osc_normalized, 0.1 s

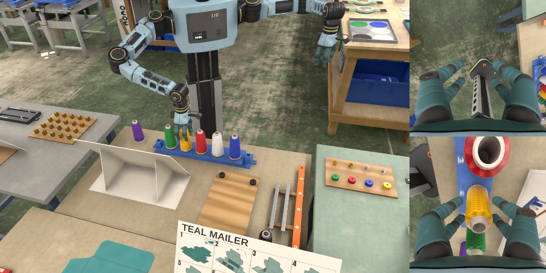R 436 -206 117, 2 -2 -100, 90 -43 2, 49, tips 18 -33 131, 19 33 131, -19 33 131, -19 -33 131. L 399 475 353, 0 0 -100, 62 -78 0, 48, tips 19 32 131, 19 -32 131, -19 -32 131, -19 32 131. Base. Camera 1492 -284 968, -76 12 -64, 22 97 -7

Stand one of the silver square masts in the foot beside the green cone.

[-0.001, 0.000, 0.031, -0.001, 0.008, 0.000, 0.12, 0.000, 0.000, 0.000, 0.000, 0.000, 0.000, 0.000, 0.000, 0.000, 0.000, 0.000, 0.000, 0.000, 0.000, 0.000, 0.000, 0.000, 0.000, 0.14, 0.000, 0.000, 0.000, 0.000, 0.000, 0.000, 0.000, 0.000, 0.000, 0.000, 0.000, 0.000, 0.000, 0.000, 0.000]
